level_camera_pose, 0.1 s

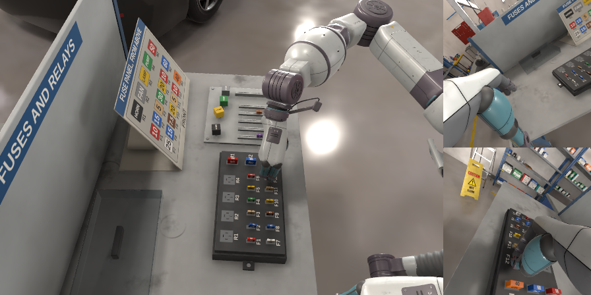R 149 843 591, -2 100 -3, -30 -4 -95, 0, tips 21 49 152, 25 67 155, 9 56 79. L 245 617 154, 0 100 0, 100 0 -4, 119, tips 22 14 152, 30 -130 154, 6 -130 154. Camera 905, 1 77 63, 100 -1 0
R537711398498600497470496405000t500500500i500500500m500500500 L561654289500600500600500496119t500500500i500500500m500500500

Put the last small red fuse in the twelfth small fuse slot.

R537712398499600497470497405000t504526489i504473488
